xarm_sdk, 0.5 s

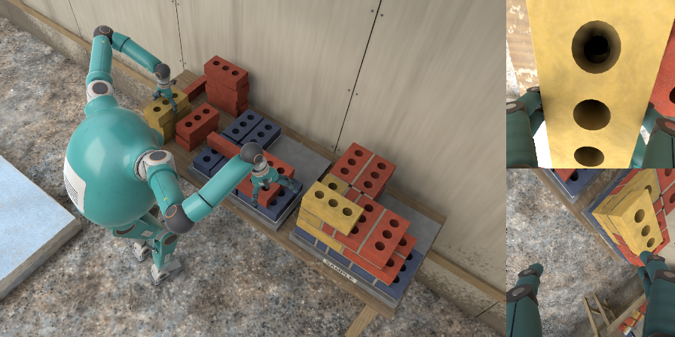R 309 -595 468, 26 -26 -93, 85 -39 35, 126, tips 0 -75 146, 12 74 147, -12 74 147. L 368 274 169, -2 7 -100, 24 -97 -7, 96, tips 0 61 146, 12 -52 147, -12 -52 147. Base. Camera -288 -1142 1704, 40 44 -80, 78 -63 4
right.set_servo_cartesian([308.8, -594.6, 467.5, 159.5, 6.7, 62.9])
right.set_gripper_position(850)
right.move_thumb(0.0, -74.9, 145.6)
right.move_index(11.5, 73.6, 146.7)
right.move_middle(-11.5, 73.6, 146.7)
left.set_servo_cartesian([368.2, 274.5, 169.3, -175.8, 0.4, 14.2])
left.set_gripper_position(649)
left.move_thumb(0.0, 61.0, 145.8)
left.move_index(11.5, -52.5, 146.8)
left.move_middle(-11.5, -52.4, 146.9)
base.move(0.0, 0.0, 0.0)

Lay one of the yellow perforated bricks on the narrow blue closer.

right.set_servo_cartesian([308.1, -595.7, 466.6, 159.6, 6.7, 62.8])
left.set_servo_cartesian([368.5, 257.3, 198.6, -176.4, 0.3, 17.2])
left.set_gripper_position(549)
left.move_thumb(0.0, 21.3, 142.8)
left.move_index(11.5, -21.2, 143.7)
left.move_middle(-11.5, -21.1, 143.8)
base.move(0.1, -0.1, 0.0)
